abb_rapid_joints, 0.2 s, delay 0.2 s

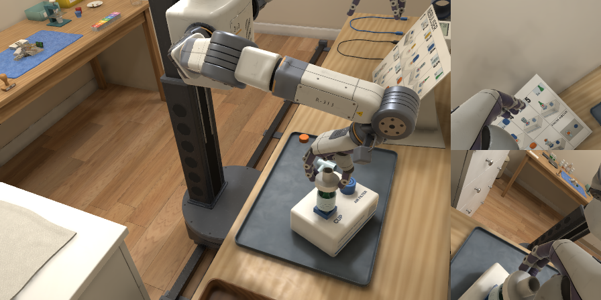R joints 123 41 -146 57 135 -115 -170, 512 -457 189, 0 0 -100, -99 17 0, 45, tips 15 16 124, 24 76 125, 6 76 125, -10 42 56, -22 42 51. L joints 121 19 -82 95 85 -97 76, 513 -3 371, 0 0 -100, -100 0 0, 96, tips 15 12 123, 21 -106 124, 4 -106 125, -13 -107 122, -28 -104 102. Torso joints 608. Camera 617 -1060 796, -38 66 -65, 90 41 -10
T_ROB_R: MoveAbsJ [122.6,41.3,-146.0,57.0,134.8,-114.8,-169.9], vmax, fine, tool0;
T_ROB_R: g_MoveTo 45.3;
T_ROB_R: Set_thumb [14.6,15.8,124.3];
T_ROB_R: Set_index [24.3,76.2,125.2];
T_ROB_R: Set_middle [6.0,76.1,125.3];
T_ROB_R: Set_ring [-9.8,41.9,56.2];
T_ROB_R: Set_little [-21.9,41.7,51.0];
T_ROB_L: MoveAbsJ [120.9,18.7,-81.9,95.0,84.7,-96.5,75.7], vmax, fine, tool0;
T_ROB_L: g_MoveTo 96.0;
T_ROB_L: Set_thumb [15.1,12.0,123.1];
T_ROB_L: Set_index [21.1,-105.7,124.2];
T_ROB_L: Set_middle [4.0,-106.2,125.3];
T_ROB_L: Set_ring [-12.5,-106.9,121.5];
T_ROB_L: Set_little [-28.1,-104.4,102.2];
Set_torso [607.7];

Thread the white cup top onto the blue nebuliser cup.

T_ROB_R: MoveAbsJ [122.1,41.3,-145.9,56.8,134.7,-114.9,-169.9], vmax, fine, tool0;
T_ROB_R: g_MoveTo 30.6;
T_ROB_R: Set_thumb [15.7,30.9,122.2];
T_ROB_R: Set_index [23.5,68.1,124.1];
T_ROB_R: Set_middle [6.5,69.0,123.1];
T_ROB_R: Set_ring [-9.9,42.1,56.0];
T_ROB_R: Set_little [-21.6,41.7,50.9];
T_ROB_L: MoveAbsJ [120.9,18.7,-82.0,95.0,84.7,-96.6,75.7], vmax, fine, tool0;
